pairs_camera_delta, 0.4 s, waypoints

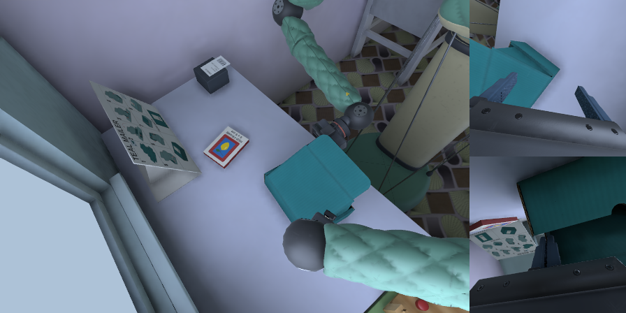R 229 -10 828, -81 58 10, 45 72 -53, 2. L 201 200 629, 35 23 91, -58 82 2, 110. Base. Camera 839, -12 -48 -87

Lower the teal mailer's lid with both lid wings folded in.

R: position x=-3 y=-4 z=-5 rotation rx=+0.7 ry=+1.7 rz=-1.0 grip=-2 | L: position x=-52 y=-48 z=+52 rotation rx=+14.0 ry=+16.0 rz=+5.5 | base forward=+0 left=+0 turn_left=+0.0
